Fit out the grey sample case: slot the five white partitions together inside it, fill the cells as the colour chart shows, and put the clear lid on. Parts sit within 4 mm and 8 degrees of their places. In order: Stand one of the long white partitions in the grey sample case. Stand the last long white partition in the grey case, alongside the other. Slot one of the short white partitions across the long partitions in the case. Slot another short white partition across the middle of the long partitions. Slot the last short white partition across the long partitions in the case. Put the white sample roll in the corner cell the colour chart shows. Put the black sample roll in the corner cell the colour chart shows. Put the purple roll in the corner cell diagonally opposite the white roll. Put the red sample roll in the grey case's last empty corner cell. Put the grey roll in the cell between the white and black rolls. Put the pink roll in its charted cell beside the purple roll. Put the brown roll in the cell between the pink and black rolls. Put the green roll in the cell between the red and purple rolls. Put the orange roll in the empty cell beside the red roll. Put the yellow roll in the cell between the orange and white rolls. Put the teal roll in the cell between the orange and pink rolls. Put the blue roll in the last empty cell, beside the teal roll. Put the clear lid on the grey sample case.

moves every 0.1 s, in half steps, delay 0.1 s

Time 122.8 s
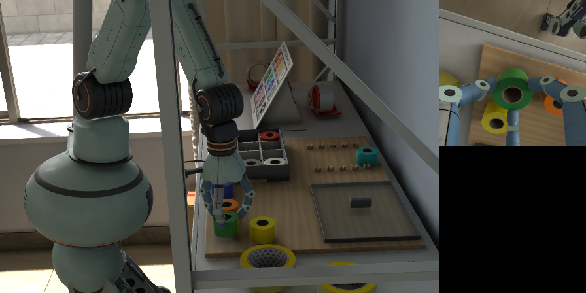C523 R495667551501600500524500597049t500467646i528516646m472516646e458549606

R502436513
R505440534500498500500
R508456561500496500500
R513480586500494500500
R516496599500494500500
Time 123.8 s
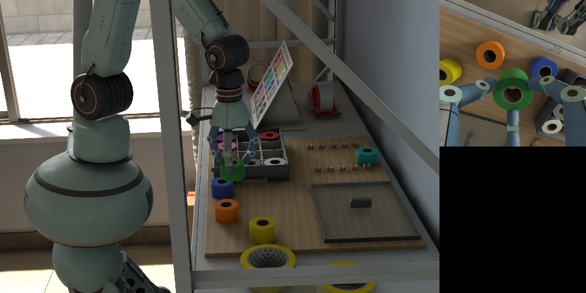C523 R500653589500600498516502599049t500467646i528516646m472516646e446537631

R516500603503494499500
R516500603502494501500
R516500603502494501500
R516500603503494499500
R515500605503494499500
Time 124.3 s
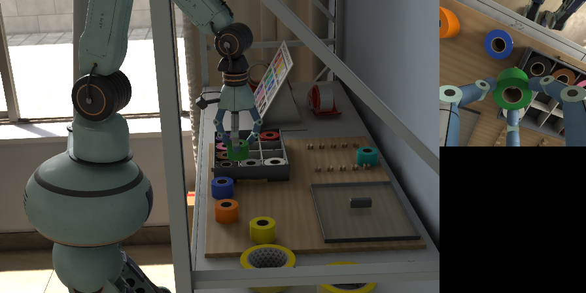C523 R504653617500600498511502599049t500467646i528516646m472516646e441535639

R516500603503494499500
R517500604503494499500
R517500604503494499500m516489494
R516500603503494499500
R517500604502494501500
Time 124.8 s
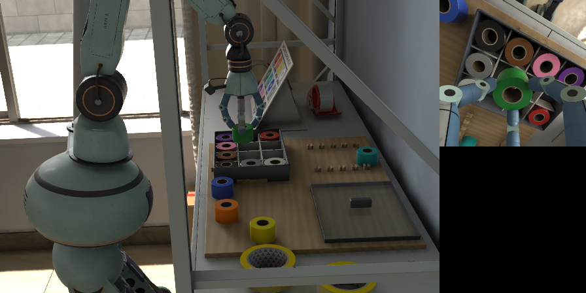C523 R508653645501600499505501600049t500467646i528516646m472516646e440535643

R516504603502494501500
R516508599503494499500
R513518582503496499500
R509536548
R505538521502498501500
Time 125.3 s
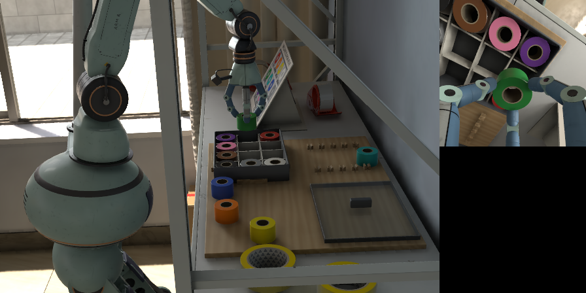C523 R511656670501600499501501600049t500467646i528516646m472516646e447537648

R502520505
hold
R500498500503500499500
hold
R500500500
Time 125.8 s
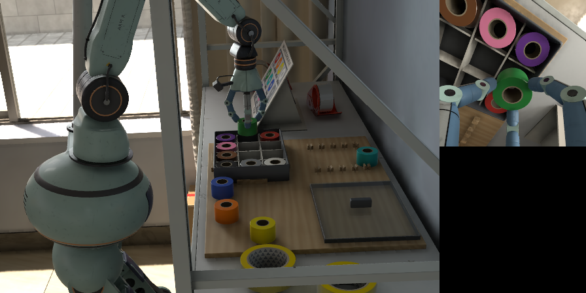C523 R512660671501600500500500600049t500467646i528516646m472516646e451539650

R500504500
R500510500
R502514501
R501516503
R500518504
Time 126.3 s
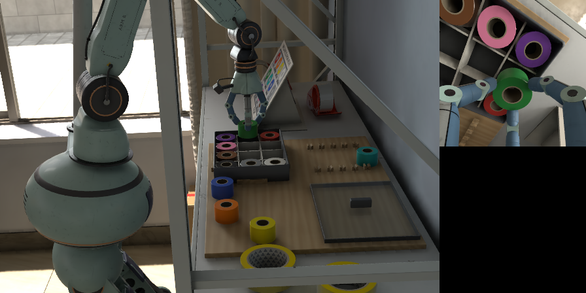C523 R512662671500600500500500600049t500467646i528516646m472516646e452539650

R499520502
R500522500
R500524500
R498524499
R500520500
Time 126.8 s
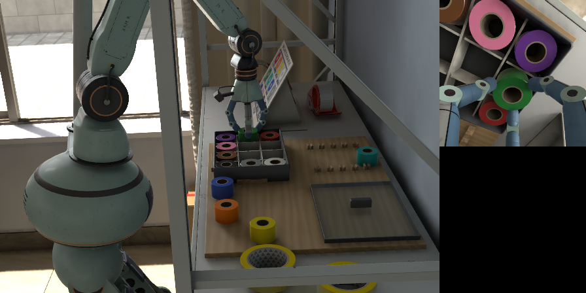C523 R512668672500600500500500600049t500467646i528516646m472516646e456541651

R500512500
hold
hold
hold
R500500500t500507498i492495498m508494498
Rt500501500i499500500m501500500
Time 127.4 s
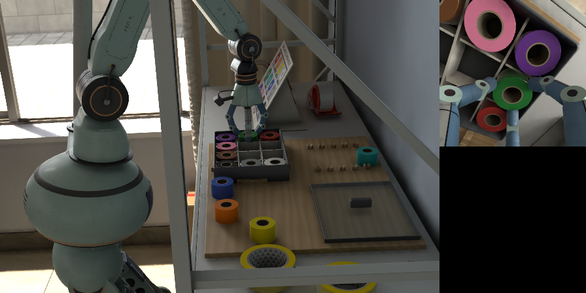C523 R512670672500600500500500600049t500467646i528516646m472516646e458542652

Rt500498500i502501500m498501500
Rt500496500i503502500m497502500
Rt500496500i503502500m497502500
hold
Ri502501500m498501500
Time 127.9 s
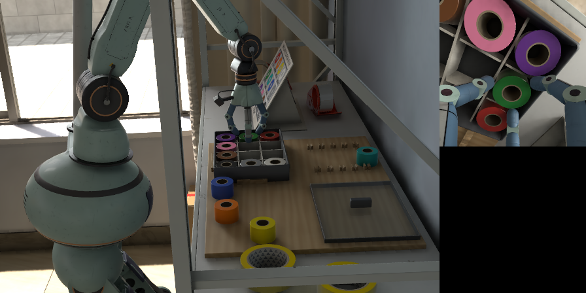C523 R512670672501600500500500600058t500462647i531518646m468518647e458542652

hold
R500488500
R500464500
R499450486
R494452460500498500500i501501500
R488468433500494500500
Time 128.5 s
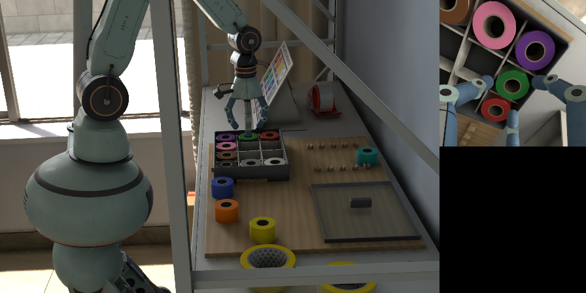C523 R512664671501600500500500600060t500462647i532519646m467519647e453540650

R484486410500492500500
R483496399497492501500
R484500397497492501500
R482500398497492501500
R480500397497492501500
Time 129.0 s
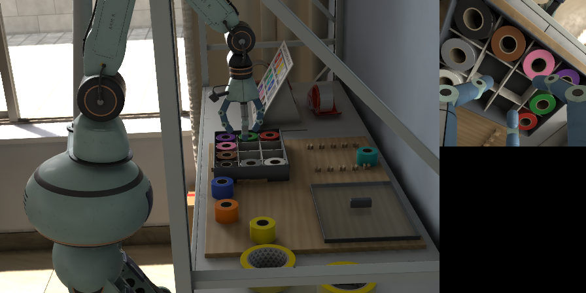C523 R508659647501600501493500600060t500462647i533519646m467519647e445537644

R481500395497492501500
R483502396498492499500
R483502396497490501500
R482500393497490501500
R482500393497492501500
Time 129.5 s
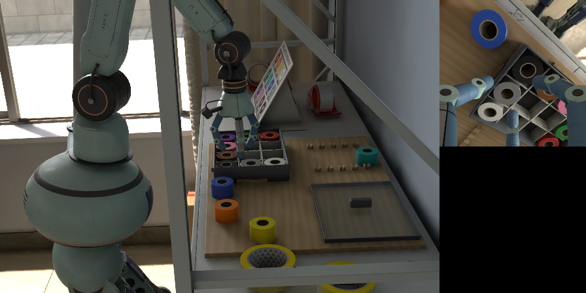C523 R503659619501600500485500599060t500462647i533519646m467519647e444536639

R483502396497492501500
R483502396497492501500
R484502394497492501500
R484500394497492501500
R483502399497492501500
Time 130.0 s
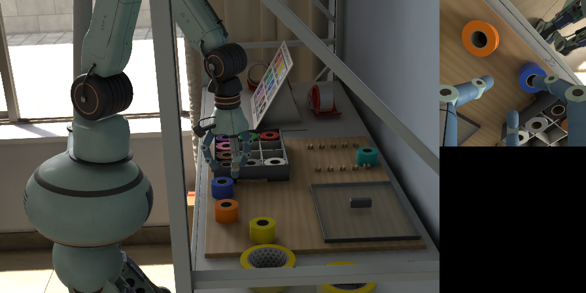C523 R498659590501600500477500597060t500462647i533519646m467519647e448538631

R486512416497492501500
R490528445
R496530473
R500516491
hold
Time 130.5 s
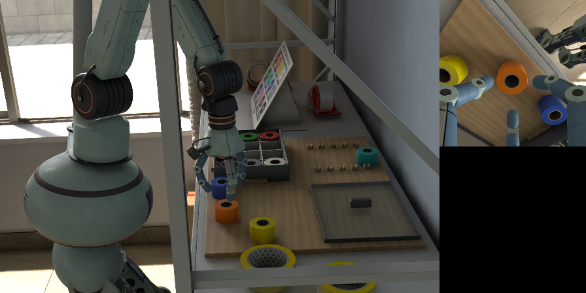C523 R495664572500600500473501596060t500462647i533519646m467519647e453542620

hold
R500518500
R500536500
R500540500
R500534500
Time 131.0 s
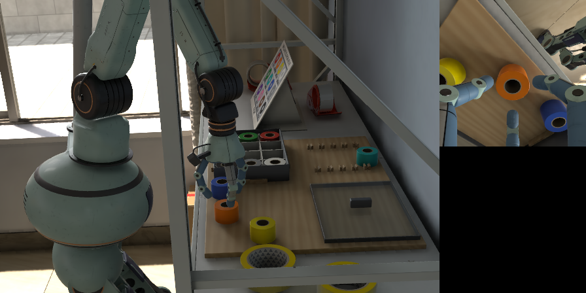C523 R495668572500600499473501596060t500462647i533520646m467519647e455543618

R499520502
hold
R500500500
hold
Rt500505500i496497500m505498500
hold
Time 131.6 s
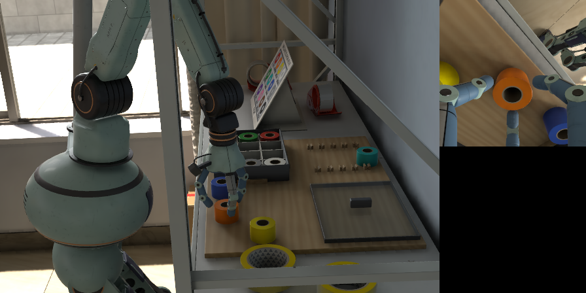C523 R495672572500600499473501596060t500462647i533520646m467519647e458545616

Rt500505500m505497500
Rt500506500i496498500m501499500
Rt500501500i496498500
Rt500503499i497498499m504497499
Rt500508497i491495497m511493496
Rt500514495i485491494m517490493
R500496500t500515495i484490494m518489493
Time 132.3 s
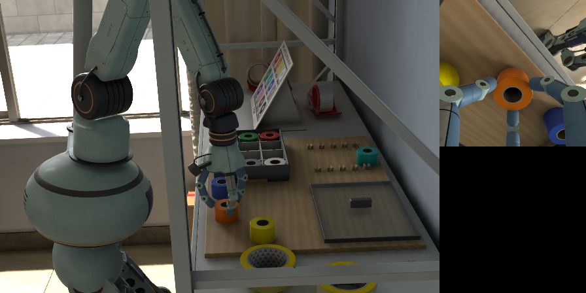C523 R495672572500600499473501596050t500467647i528517646m471517647e458545616

R500476500
R500452500
R499436502i484491494
R502434505
R510440523502496501500
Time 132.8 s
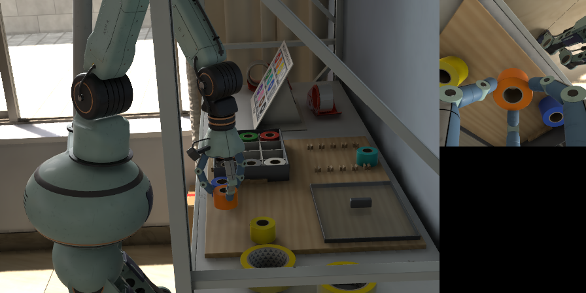C523 R495662572501600499473502596049t500468646i528516646m472517646e453542621

R519450549502494501500
R529470574500494500500
R535490593500492500500
R538498599503492499500
R538500599503492499500
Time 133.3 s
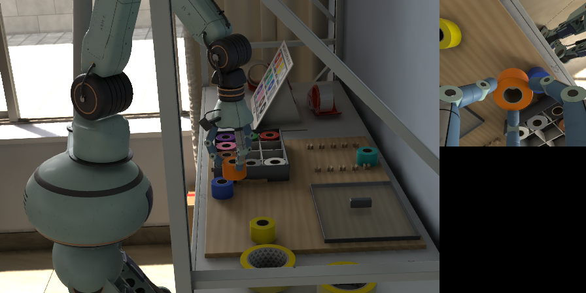C523 R502653590500600499467502594049t500468646i528516646m472517646e447538631

R538502599502492501500
R539500602501492498500
R540500600501492498500
R538500599503492499500
R539500602503492499500
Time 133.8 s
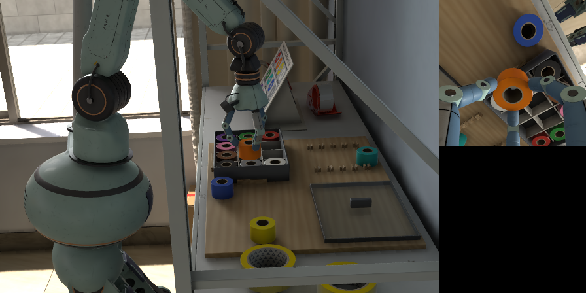C523 R512653617501600498460502592049t500468646i528516646m472517646e446537638

R540502600503492499500
R540502600503490499500
R540502600503490499500
R538504599502492501500
R534512590502494501500
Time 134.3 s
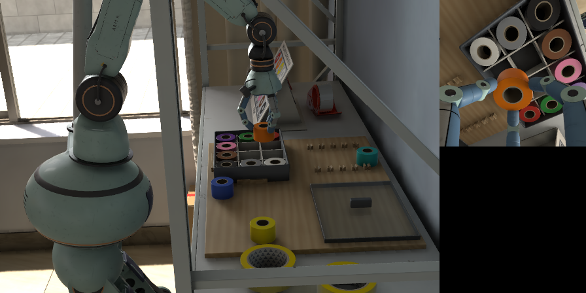C523 R522653644501600499453501588049t500468646i528516646m472517646e451539643

R524528562503496499500
R514540534503496499500
R505530512
hold
hold
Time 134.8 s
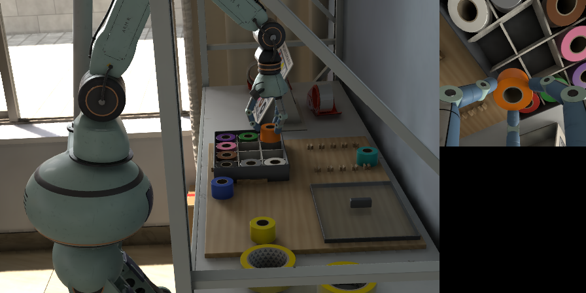C523 R527660656500600500449501586049t500468646i528516646m472517646e460542647

hold
R501506498
R503514499
R503518499
R504518500
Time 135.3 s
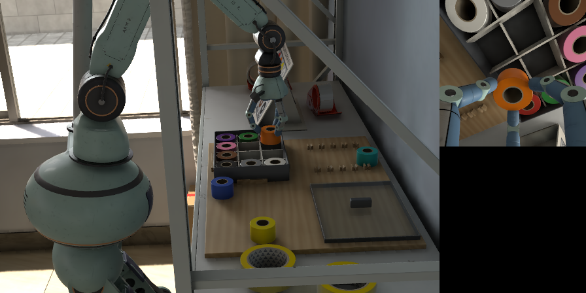C523 R527661656501600500450500586049t500468646i528516646m472517646e461543647

R503520499
R500520500
R500522500m516488494
R500524500
R500522500
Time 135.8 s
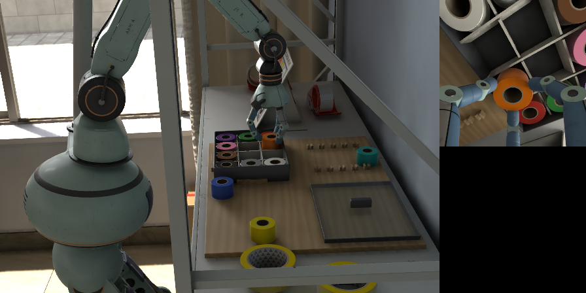C523 R528667656500600500450500586049t500468646i528516646m472517646e464545647

R500516500
hold
R500502500
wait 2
Rt500507498i492495497m509494497
Rt500499500i499500500m501500500
Rt500498500i502501500m498501500
Rt500496500i504502500m496502500
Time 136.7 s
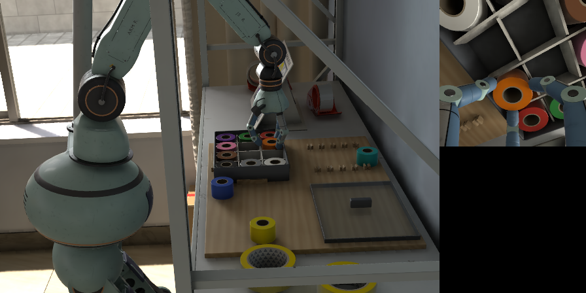C523 R528670656501600500450500586051t500466647i528517646m470517647e467546648

Rt500496500
hold
Ri502501500m499501500
hold
R500488500
R500464500
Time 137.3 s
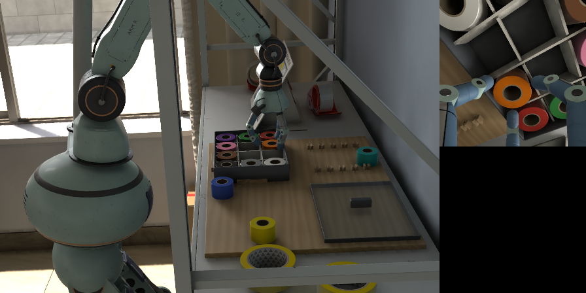C523 R528670656501600500450500586060t500462647i532519646m467519647e466546648

R498450483500502500500
R492452455
R490466425i501500500
R488486403500502500500
R486498393
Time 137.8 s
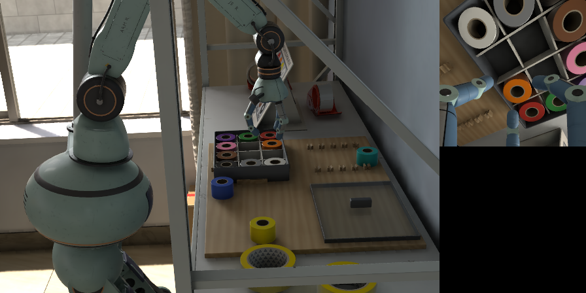C523 R526660647501600500450500587060t500462647i533519646m467519647e459542644

R485500391
R487500391497502501500
R487502391
R485502391497502501500
R486502389
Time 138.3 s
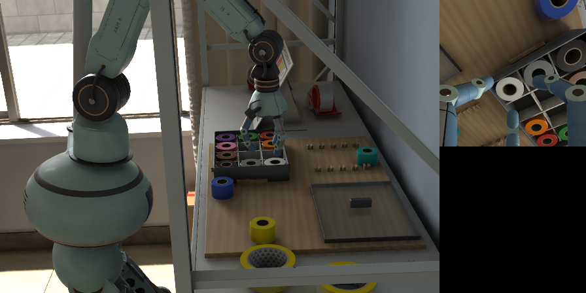C523 R523659618501600500452500588060t500462647i533519646m467519647e458541636

R486500389500504500500
R485500391
R485500391497502501500
R488502390
R487502391497502501500
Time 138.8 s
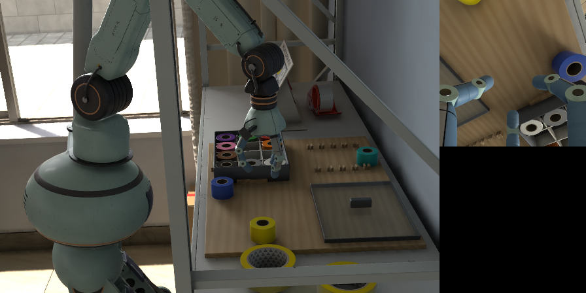C523 R519659587501600501454500589060t500462647i533519646m467519647e461544625

R485500391
R485500391498502499500
R487502391498502499500
R490512411
R494528443497502501500
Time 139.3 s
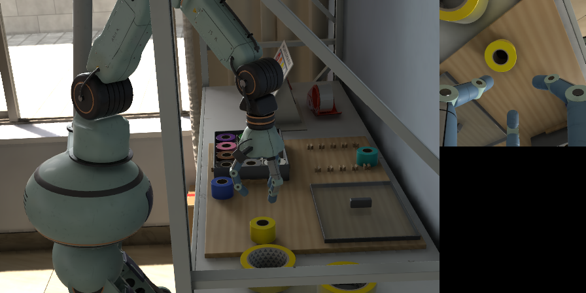C523 R515659558501600500455500589060t500462647i533519646m467519647e464550610

R497530471
hold
hold
hold
hold
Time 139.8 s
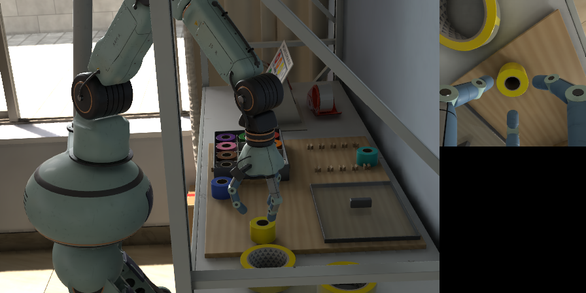C523 R514664549500600499456501590060t500462647i533519646m467519647e466554604

R500518500
R500536500
R500540500
R500534500
R500520500
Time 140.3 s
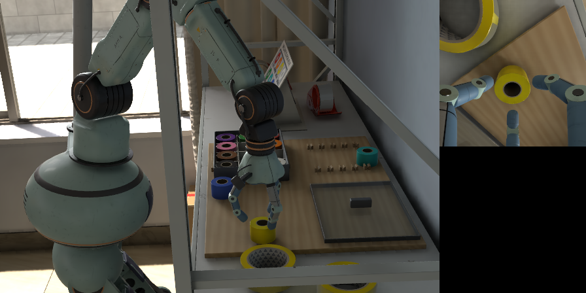C523 R514670549500600499456501590060t500462647i533519646m467519647e468556603

hold
hold
hold
Rt500505500i496498500m504497500
hold
Rt500505500m504498500
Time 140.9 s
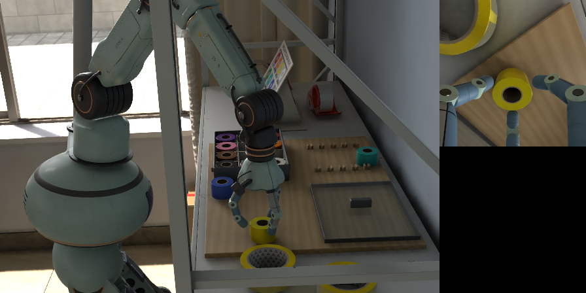C523 R514672549500600499456501590059t500463647i533519646m468519647e469557602

Rt500499500i496498500m504498500
Rt500499500m501500500
Rt500501500i500500501
Rt500507498i494497498m507496497
Rt500512497i488493496m514492496
Rt500515495i483490493m518490493
hold
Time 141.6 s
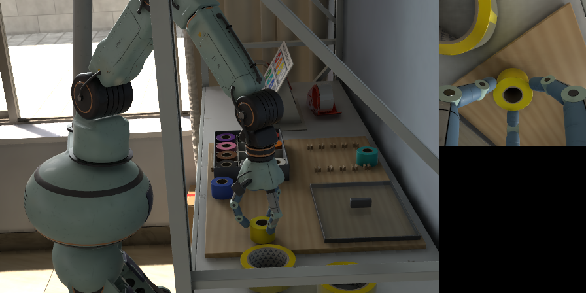C523 R514672549500600499456501590050t500467646i529517646m472517646e469557602

R500486500m516490494
R500462500t500513496
R500442500
R500432500
R502434517
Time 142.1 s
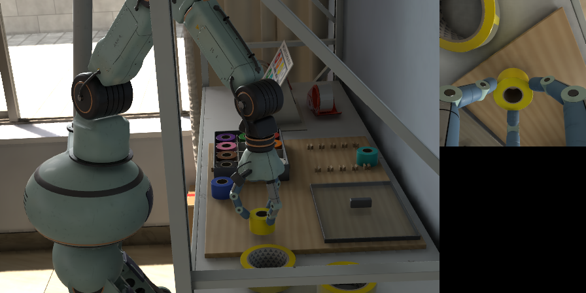C523 R514665549501600499456501590049t500468646i528516646m472517646e466554604

R507444542
R510460571502498501500
R512482592
R516496603500498500500
R515500608500496500500
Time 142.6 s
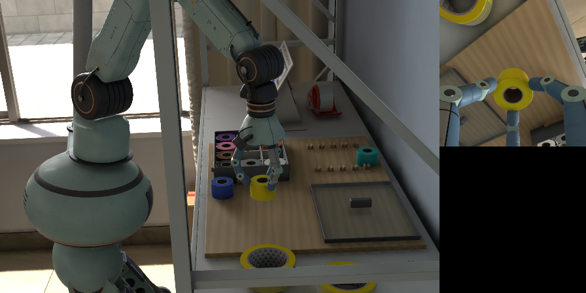C523 R516653563500600499455501589049t500468646i528516646m472517646e461547615

R515498608
R516498606503498499500
R515500608503498499500
R514500607
R516500606502498501500
